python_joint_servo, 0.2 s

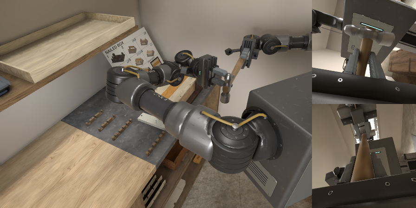R joints 84 37 -91 100 4 70 -2, 421 -52 1157, -66 74 9, -6 7 -100, 32. L joints 95 31 -108 107 34 87 -159, 317 88 1169, -95 -30 3, -5 6 -100, 24. Torso joints 705. Base. Camera -197 508 1589, 75 -23 -62, -36 -93 -9
right.servo_j([1.463, 0.654, -1.583, 1.738, 0.064, 1.220, -0.038])
right.gripper.move(0.032)
left.servo_j([1.650, 0.536, -1.892, 1.863, 0.589, 1.526, -2.767])
left.gripper.move(0.024)
torso.move(0.705)
base.move(0.000, 0.000, 0.000)

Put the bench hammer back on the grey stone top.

right.servo_j([1.456, 0.654, -1.574, 1.738, 0.068, 1.219, -0.027])
right.gripper.move(0.054)
left.servo_j([1.655, 0.536, -1.898, 1.865, 0.589, 1.524, -2.773])
left.gripper.move(0.000)
